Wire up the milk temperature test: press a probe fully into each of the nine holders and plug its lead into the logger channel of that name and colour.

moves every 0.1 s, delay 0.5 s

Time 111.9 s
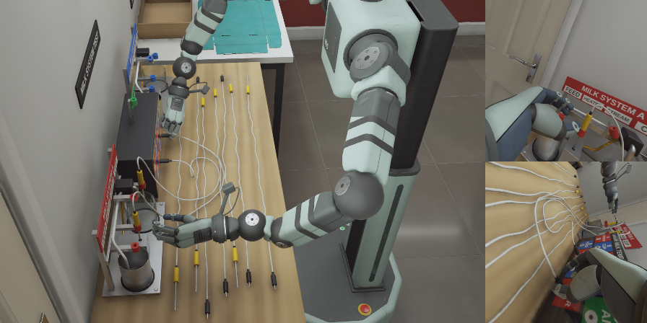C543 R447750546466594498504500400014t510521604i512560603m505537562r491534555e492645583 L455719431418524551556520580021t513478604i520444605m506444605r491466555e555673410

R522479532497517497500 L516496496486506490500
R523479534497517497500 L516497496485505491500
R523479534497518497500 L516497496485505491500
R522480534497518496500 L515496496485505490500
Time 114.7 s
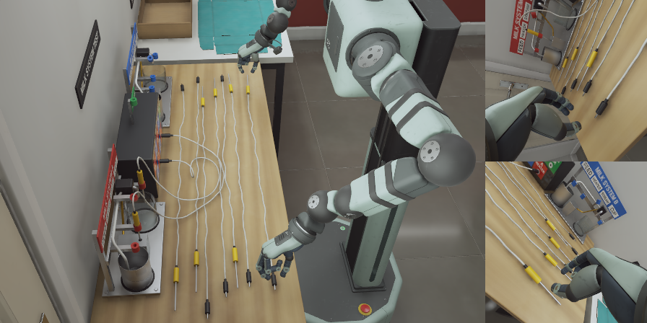C543 R505744624501600503400501497012t512522605i512557605m505536562r491534555e525632643 L518745415501594466600501506021t513478604i520444605m506444605r491466555e585647405

hold
L501500499
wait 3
Lt500501500i500498501m500501499
Lt499507501i499490502m499507495
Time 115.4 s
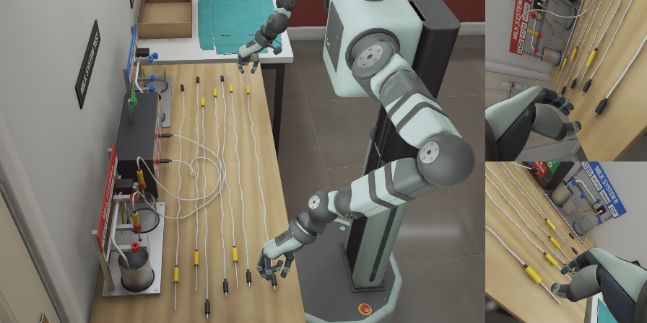C543 R505745624501600503400501498012t512522605i512557605m505536562r491534555e525632643 L518745415501594466600501505021t513478604i520444605m506444605r491466555e585647405

Lt499519502i497479502m499516481
Lt499528500i495473499m499518468
Lt500526498i494477497m499513467
Lm500505478
Lt501508498i497494498m501501488
Lm501500494
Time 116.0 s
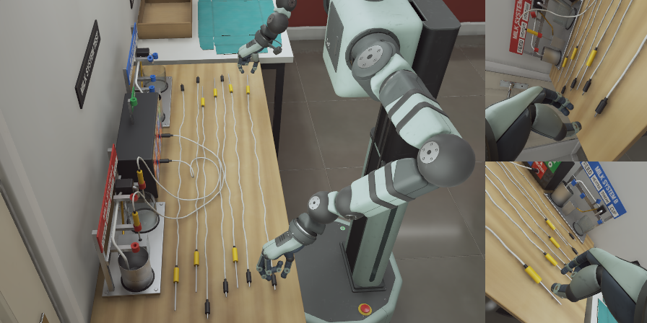C543 R505745624501600503400501498012t512522605i512557605m505536562r491534555e525632643 L518745414501594466600501506023t513479605i520441606m505445604r491466555e585647405

hold
Rt500499500i500501500m500500501
Rt500492501i500509502m500501510
Rt500481501i502520501m499510527
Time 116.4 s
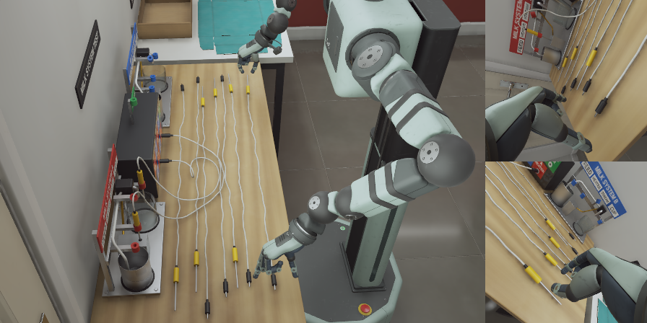C543 R505745624501600503400501498012t512522605i512557605m505536562r491534555e525632643 L518745414501594466600501506056t512507604i514414605m504464569r491466555e585647405

Rt500472500i505527500m498533540
Rt500474498i507521498m498549533
Ri506515497m501540517
Rm502525502
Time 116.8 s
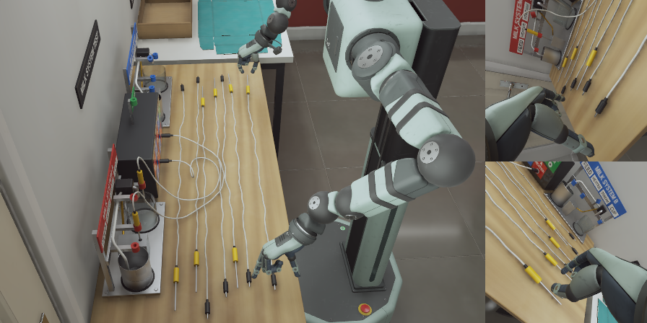C543 R505745624501600503400501498012t512522605i513557605m505536563r491534555e525632643 L518745414501594466600501506060t513510603i513411604m505464563r491466555e585647405

Rm502511499
hold
hold
hold
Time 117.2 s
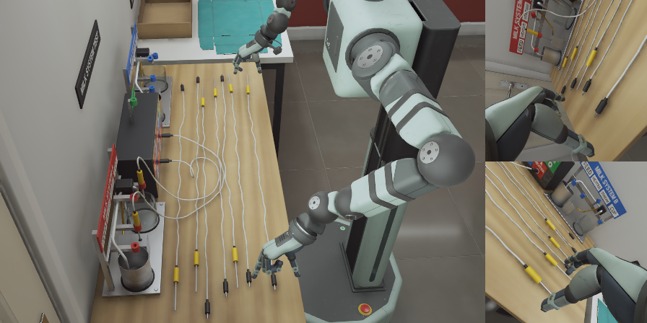C543 R505745624501600503400501498071t512494605i518584606m503572605r491534555e525632643 L518745414501594466600501506060t513510603i513411604m505464563r491466555e585647405

hold
R501501499t500507501i500492501m500496500 L501500501t500497501i500503501
R501502498t500511501i500489501m500492500 L501501502t500494501i500507501
R501502498t500513501i500487501m500489500 L501502502t500491501i500510501
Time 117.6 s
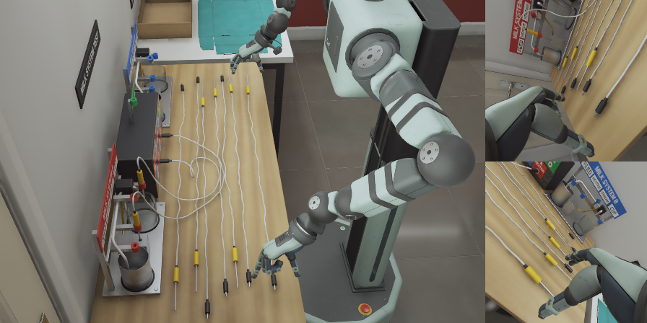C543 R505745624501600503400501498080t512490603i520589604m505589605r491534555e525632643 L518745414501594466600501506060t513510603i513411604m505464563r491466555e585647405

R500501498t500512500i500489500m500488500 L501502501t499489500i499511500
R500501498t500511500i500489500m500489500 L501502501t499489500i499510500
R501502499t500512500i500489500m500489500 L501502501t500489500i500510500
R501502499t500512500i500488500m500489500 L501502502t500489500i500511500
R501502498t500512500i500488500m500488500 Lt500489500i500511500
R501502498t500510500i500495500m500488500 L501501502t500490500i500511500
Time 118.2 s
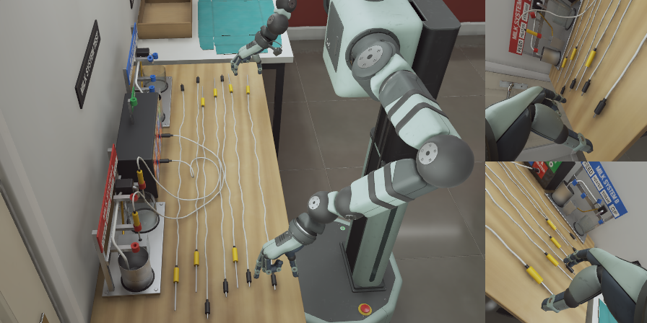C543 R505745623501600503400501498068t512500605i520579605m505582605r491534555e525633643 L518746415501594466600501505051t513505605i513418605m505464563r491466555e584648405

R501502499t500503500i500496500m500495500 L501502502t500491500i500505500
R501501499t500503500i500497500m500496500 L501502502t500492500i500505500
R501501498t500502499i500498500m500499500 L500502501t500497500i500504500
R501502498t501509498i499495499m500496499r500500498 L500502501i500502500
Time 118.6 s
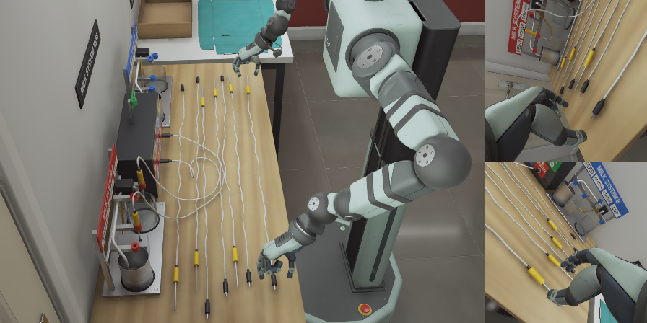C543 R504746623501600503400501498041t512513605i520565605m505568605r491534555e525634644 L518747415501594466600501506032t513492605i513431605m505464563r491466555e583649405

R501502498t500501500i500499500m500498500r501500500 L501502502t501490497i501511497m500500499r500500499
R501502499t501505499i500497499m500497499r500500499 L501502502t500499500i500501500m500499500r500501500
R501502499t500497501i500501501m500500501r500500501 Lt501493499i501507499m500500499
R501502498 L501501501t501486496i502513496m500500498r500500498
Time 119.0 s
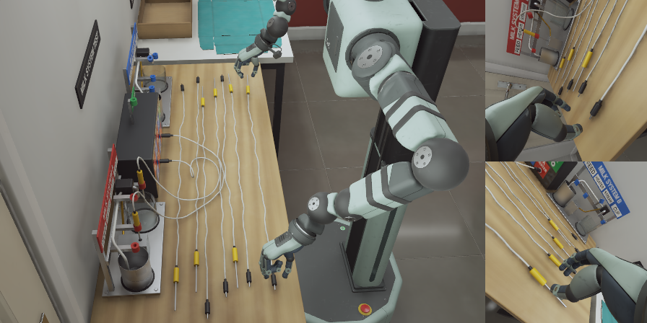C543 R504747622501600503400501498025t512521605i520558605m505559605r491534555e525635644 L518747416501594466600501505016t513481605i513440605m505464563r491466555e583649405

R501502498 L501502502t500502501i500498501m500500501r500500501
R502502499 L500502502m500500501r500500501
R501502499 L501502501i498489503
R500502498t500499500 L501502501
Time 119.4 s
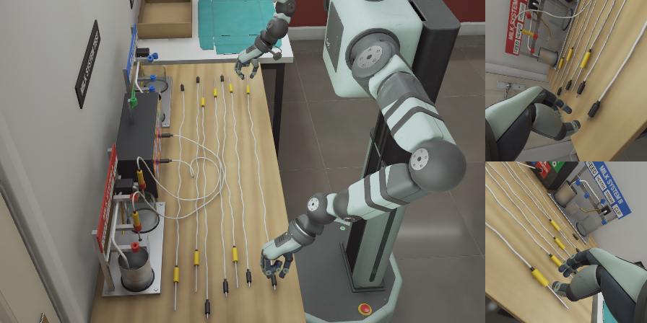C543 R504748621501600503400501498018t513525604i520555605m505556605r492534555e525636644 L518749417501594466600501505006t513474603i513448604m505464562r491466555e582650405

R501504497 L501504503t500502500
R502513492 L500513507500499500500
R501523487 L500522511
R501522490 L500521510
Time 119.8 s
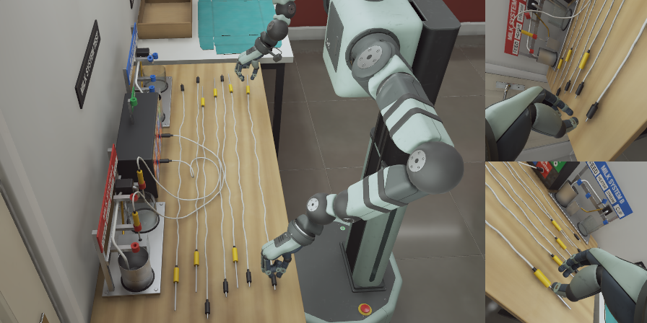C543 R505749620501600503400501498020t513523604i520556606m505556605r492534555e525638645 L518749417501594466600501505004t513473604i514449605m505464562r491467555e581651405

R501515495 L500514506
R501506498 L501506502
hold
R502501499i501501500
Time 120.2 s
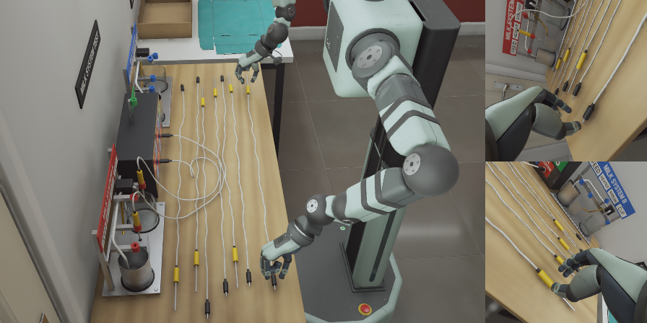C543 R505752618501600503400501498021t513523604i520556606m505556606r492534555e525642645 L518752419501594466600501506011t513477605i513444606m505464562r491467556e578654404

hold
hold
Rt500502500i500498500m500498500 Lt502498500i501503500
Rt500505500i500495500m500494500 L501500499t502495500i501506500
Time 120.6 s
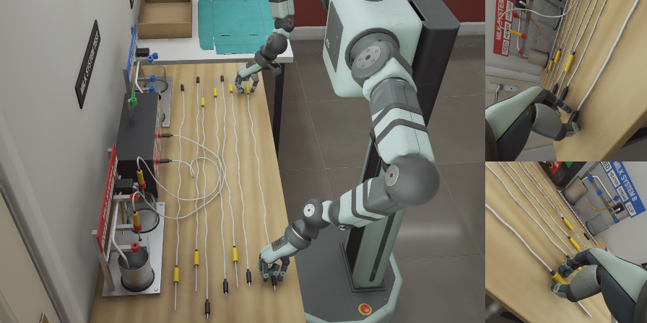C543 R504759616501600503400501498021t513522604i519555606m505556606r492534555e524650646 L517759422501594466600501506011t511478604i512444606m505464562r491467556e573659405

Lt501495500
Rt500505500i500494500m500494500 Lt501495500i501507499
Rt500505500i500494500m500494500 Lt500495500i500508499
Rt500503500i500494500m500494500
Rt500499499i500493499m500499499 Lt500499500i500503500
Rt500505498i499497498m500496498 Lt501493497i501507497m500500499r500500499
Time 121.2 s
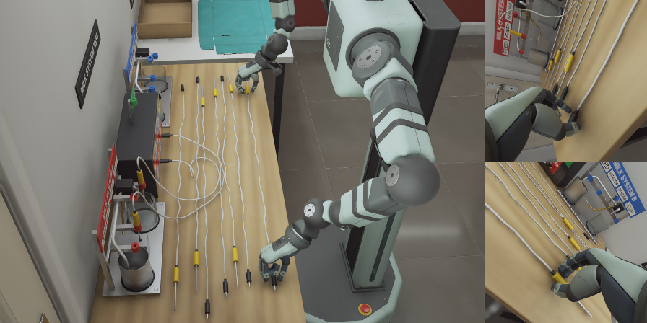C543 R505759615501600503400501498018t513524604i520555605m505554606r492534555e524650646 L517759422501594466600501506010t512476604i513444606m505464562r491467556e573659405

Rt501514496i499495498m500494497r500500498 Lt502486495i502513494m500500497r500500497
Rt502521493i498493497m499491496 Lt503481492i504518491
Rt503522492i498492497m499491495r500500497 Li503517492m500500497
Ri498491496m499490495 Li503517493m500500497r500500498
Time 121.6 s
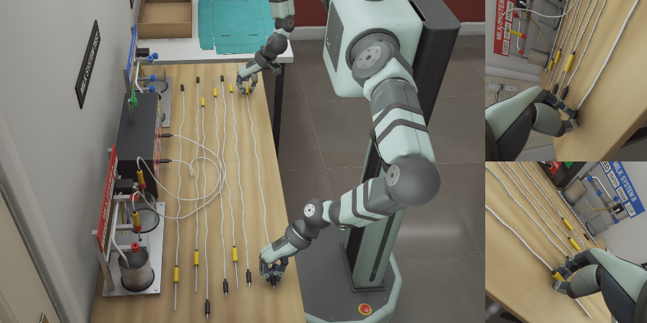C543 R504759615500600503400500498010t513527605i520550606m505549606r492534555e524650646 L517758422501594466600501506003t512472605i513451606m505464562r491467556e573659405

Rr500500498 Lt502483494r500500498
Rt502519493r500500498 Lm500500497r500500498
Lt505484494i496516492r500500498
Rr500500498 Lt507485494m500500498r500502498
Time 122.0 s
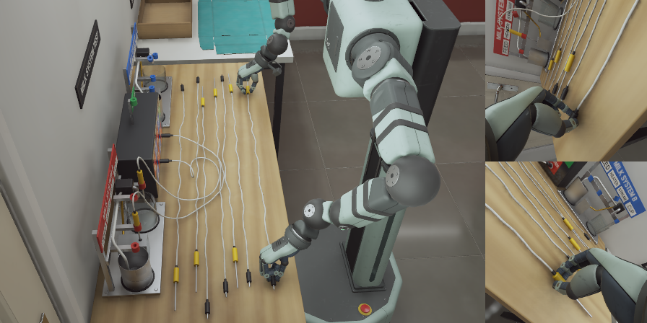C543 R505759615501600503400501498008t513528604i520549605m506548606r492534554e524650646 L517759421501594466600501506001t512471604i513452605m505463560r491467554e573659405

Li495512494
Rr500500498
L501501499t508483494
Lt506483493i503516493
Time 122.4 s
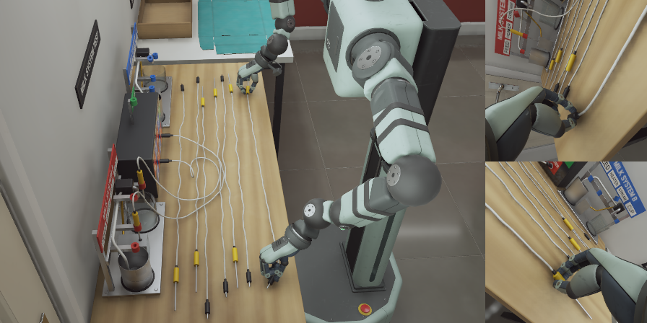C543 R505759615501600502400501498007t513528604i520549605m505548605r492534552e524650646 L517758421501594466600501507000t509468603i521454605m506463557r491467551e573659405

Rr500501499 Lt504483493i503516493
hold
hold
hold
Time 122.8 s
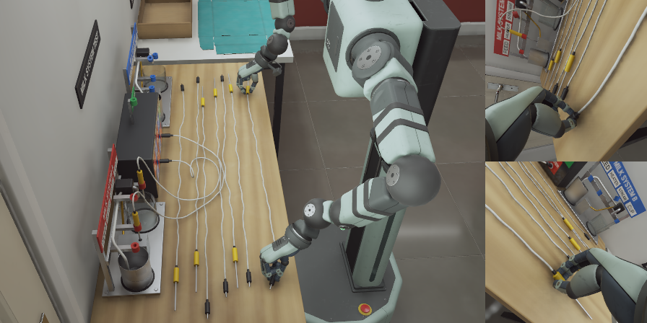C543 R505759615501600503400501498007t513528604i520549605m505548605r492534550e524650645 L517759422501594466600501506000t510470603i514452605m506463555r491468549e573659405

Rt501519493r500501499
hold
hold
hold
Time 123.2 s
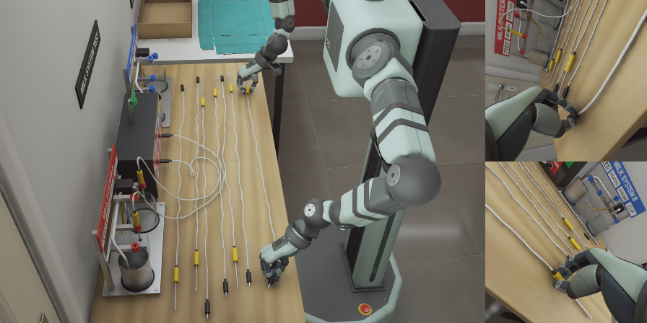C543 R505759615501600503400501498007t513528604i520549605m505548605r492535548e524650645 L517758422501594466600501506000t509469603i517453605m506463555r491468549e573659405

hold
Rt501518494i499492498m500491496
Rt501517494
hold
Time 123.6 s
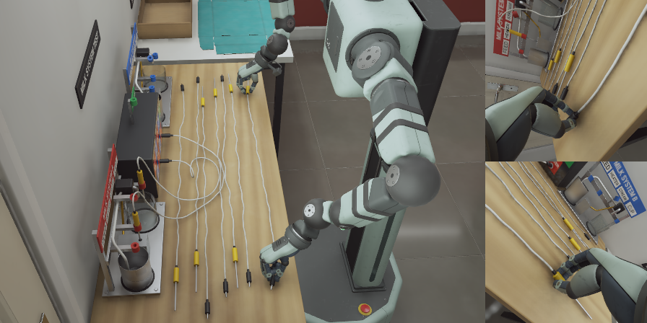C543 R505759615501600503400501498007t513528604i520549605m505548605r492536547e524650645 L517759422501594466600501506000t509469603i514452605m506463555r491468549e573659405

hold
Rt501517494 Lt504487495i502512495
Lt501496499i500504499
Lt500501500i500499500
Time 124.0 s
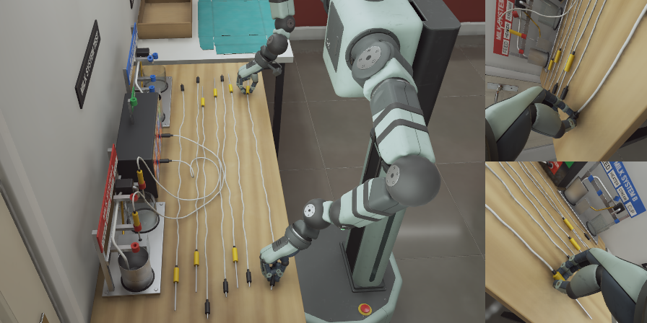C543 R505759615501600503400501498007t513528604i520549605m505548605r492536547e524650645 L517759421501594466600501506000t509469603i514452605m506463555r491468549e573659405

hold
Li500499500
Lt501500500i500499500
Lt500502500i499496500
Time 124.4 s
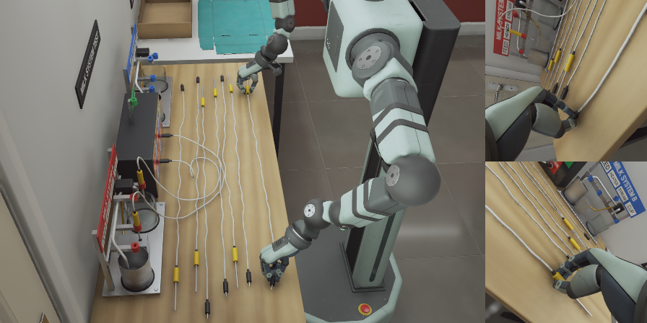C543 R505759615501600503400501498007t513528604i520548606m506548606r492536547e524650646 L517759421501594466600501506000t509470603i514452605m506463555r491468549e573659405

Lt501505500i499493500m500500502r500499502
Lt503506500i499492500m500500504r500499504
Lt503504501i499493501
Li499494501m500500504r500499504
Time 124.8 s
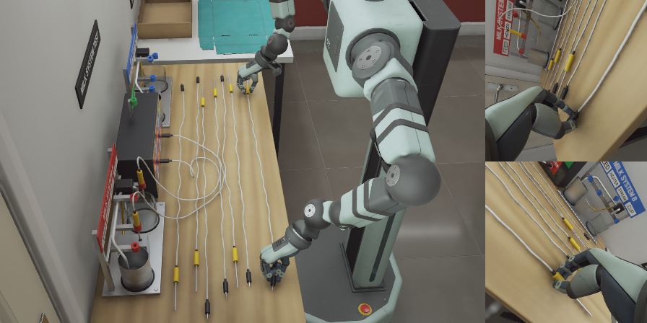C543 R505759615501600503400501498007t513528604i520548606m506548606r492536547e524650646 L517759421501594466600501506002t509472603i514451605m506463555r491468549e573659405

L501498500m500501503
Lt501496499i500503499m500500503r500499502
L500498501t501500500i500503500
L500498501
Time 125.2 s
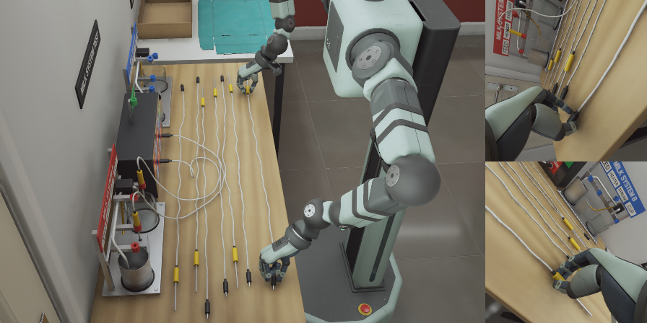C543 R505759615501600503400501498007t513528604i520548606m506548606r492536547e524650646 L517759421501594466600501506009t510476604i513446605m506464557r491468551e573659405

hold
hold
hold
L501501500500507500500
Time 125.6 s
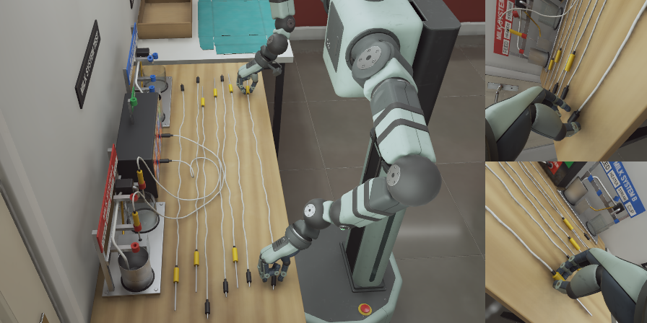C543 R505759615501600503400501498007t513528604i520548606m506548606r492536547e524650646 L517758421501594466600501506012t512477604i513441605m506464561r491467555e574659405

L502503499500513500500
Rt502517494i499494498m498491496 L502502499500510500500
hold
hold
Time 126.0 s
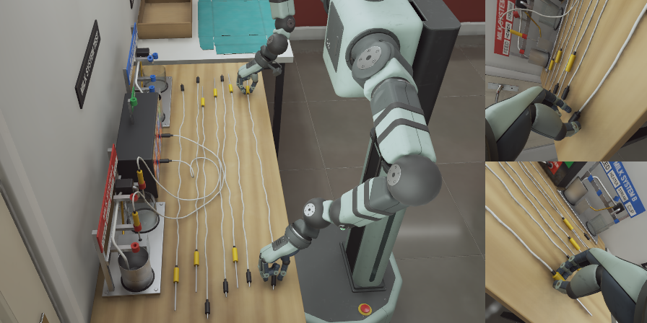C543 R505759615501600503400501498007t513528604i520548606m506548606r492536547e524650646 L517758421501594466600501506011t513477604i513443606m506464562r491467555e574659405

Li500503500
Lt500497500i500506500
hold
Lt500496500i501507499
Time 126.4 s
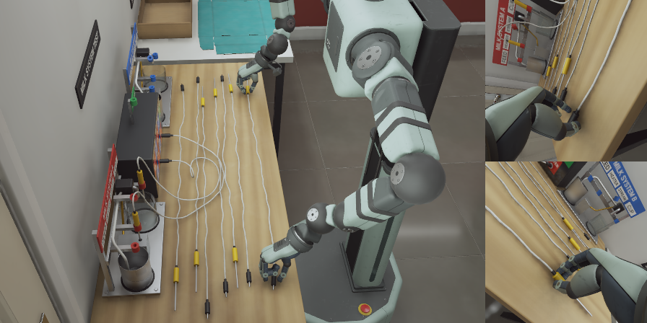C543 R505759615501600503400501498008t513528604i520548606m506548606r492536547e524650646 L517759421497594466600501494011t513477604i513443606m506464562r491467555e575658405

Lt500496500i501507499
Lt500496500i501506500
Lt500496500i500504500
Lt501495498i501505498
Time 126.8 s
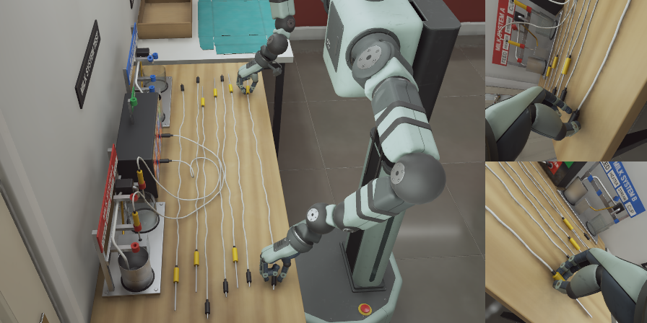C543 R505759615501600503400501498008t513528604i520548606m505548606r492536547e524650646 L517759421497594466600501494009t513476604i513447606m506464562r491467555e575658405

Lt501488496i502511495m500500498r500500498
Lt502482493i503517491m500500497
Lr500500497
Lt502482493i502517492m500500497
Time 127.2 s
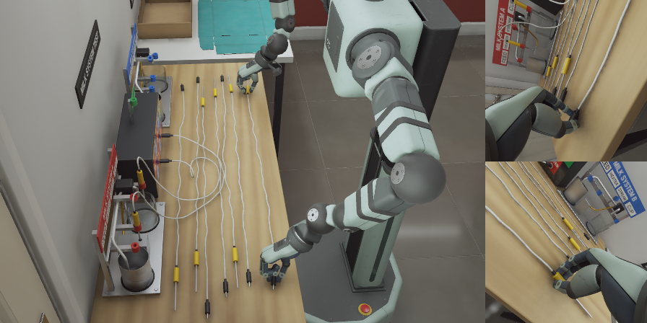C543 R505759615501600503400501498008t513528604i520548606m505548606r492536547e524650646 L517759421497594466600501494003t512474605i513452606m506464562r491467555e575658405

Lt504482493i498515493m500500497r500500498
Lr500500498
Lt507482493m500500497r500500498
Lr500502498
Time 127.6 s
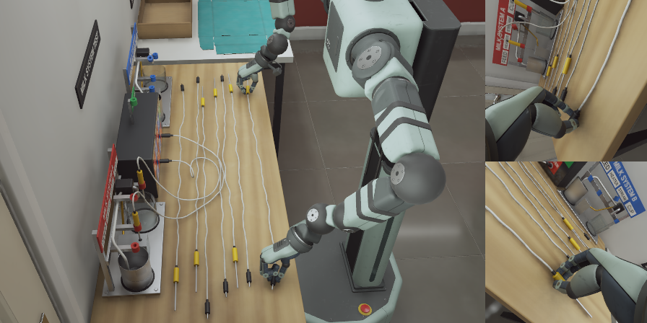C543 R505759615501600503400501498007t513528604i520548606m505548606r492536547e524650646 L517758421497594466600501494001t512472604i517454605m506463560r491466554e575658405

hold
Ri498493497m500492496
Lt505482493
hold
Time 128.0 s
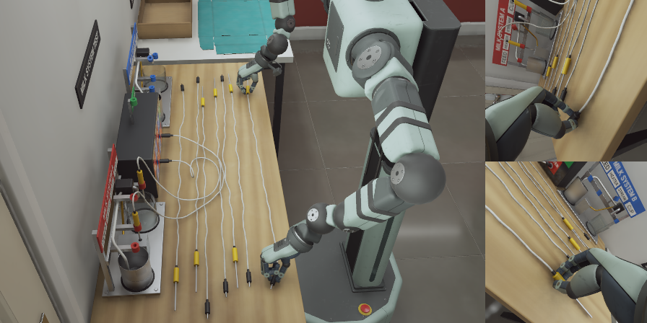C543 R505759615501600503400501498007t513528604i520548606m505548606r492536547e524650646 L517759421497594466600501494000t511472604i514454605m506463557r491466551e575658405

Lt504481493
hold
hold
hold
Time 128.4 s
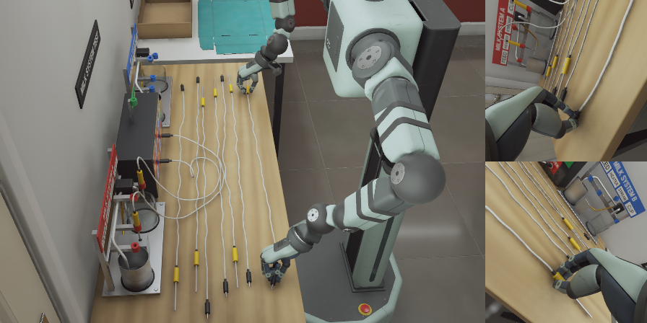C543 R505759615501600503400501498008t513528604i520548605m505548606r492536547e524650646 L517759421497594466600501494001t511472604i514454605m506463555r491468550e575658405

hold
Lt502489497i501509497
Lt500499500i500501500
Lt500501500i500499500
hold
Lt501500500i500499500
Lt501500500i500498500
